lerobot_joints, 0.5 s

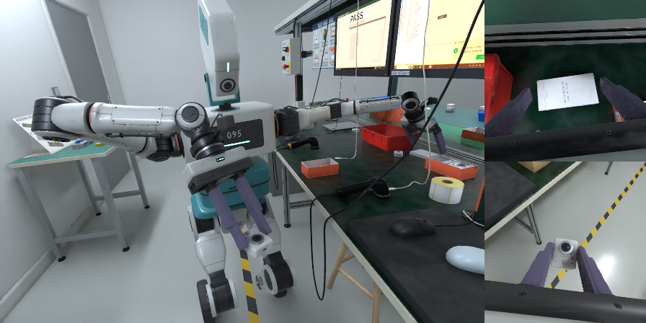R joints 126 38 -109 115 -98 60 -117, 534 -86 923, 61 22 -76, 33 -94 0, 44. L joints 97 115 -88 70 63 -72 43, 140 892 800, 3 53 -85, 100 -7 0, 128. Torso joints 177. Base. Camera 886 -192 1207, -90 25 -35, 31 95 -10
{"right_j1.pos": 126.3, "right_j2.pos": 38.2, "right_j3.pos": -109.0, "right_j4.pos": 115.3, "right_j5.pos": -98.3, "right_j6.pos": 60.1, "right_j7.pos": -117.1, "right_grip.pos": 34, "left_j1.pos": 96.6, "left_j2.pos": 115.4, "left_j3.pos": -88.2, "left_j4.pos": 70.3, "left_j5.pos": 63.4, "left_j6.pos": -72.5, "left_j7.pos": 43.0, "left_grip.pos": 100, "t1.pos": 176.7, "forward.pos": 0.0, "left.pos": 0.0, "turn_left.pos": 0.0}

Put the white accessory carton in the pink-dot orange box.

{"right_j1.pos": 126.3, "right_j2.pos": 38.2, "right_j3.pos": -109.0, "right_j4.pos": 115.3, "right_j5.pos": -98.3, "right_j6.pos": 60.1, "right_j7.pos": -117.1, "right_grip.pos": 27, "left_j1.pos": 97.2, "left_j2.pos": 115.3, "left_j3.pos": -94.2, "left_j4.pos": 69.5, "left_j5.pos": 64.2, "left_j6.pos": -67.3, "left_j7.pos": 45.0, "left_grip.pos": 90, "t1.pos": 176.8, "forward.pos": -0.2, "left.pos": 0.0, "turn_left.pos": 0.0}
